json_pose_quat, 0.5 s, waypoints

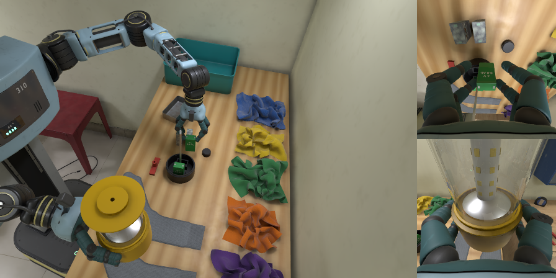R 584 -180 276, 93 25 -26, 26 -97 0, 97, tips 19 -56 131, 19 58 131, -19 57 132, -19 -56 131. L 547 257 116, 5 -16 -99, 96 29 0, 49, tips 19 32 131, 19 -33 131, -19 -23 130, -19 23 130. Base. Camera 796 -346 847, -19 63 -75, 92 38 8
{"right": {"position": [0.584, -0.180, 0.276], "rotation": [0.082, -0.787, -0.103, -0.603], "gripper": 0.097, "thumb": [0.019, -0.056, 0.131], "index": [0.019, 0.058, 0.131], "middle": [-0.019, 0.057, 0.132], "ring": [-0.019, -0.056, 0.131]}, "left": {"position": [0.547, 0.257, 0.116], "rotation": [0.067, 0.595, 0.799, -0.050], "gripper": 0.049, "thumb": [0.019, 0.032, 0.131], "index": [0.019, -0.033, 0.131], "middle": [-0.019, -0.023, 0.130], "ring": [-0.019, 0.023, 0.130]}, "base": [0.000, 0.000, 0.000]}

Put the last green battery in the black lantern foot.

{"right": {"position": [0.583, -0.180, 0.277], "gripper": 0.083, "thumb": [0.019, -0.021, 0.131], "index": [0.018, 0.011, 0.129], "middle": [-0.020, 0.015, 0.130], "ring": [-0.020, -0.014, 0.130]}, "left": {"position": [0.536, 0.213, 0.110], "rotation": [0.069, 0.629, 0.772, -0.054], "middle": [-0.019, -0.006, 0.125], "ring": [-0.019, 0.006, 0.125]}}
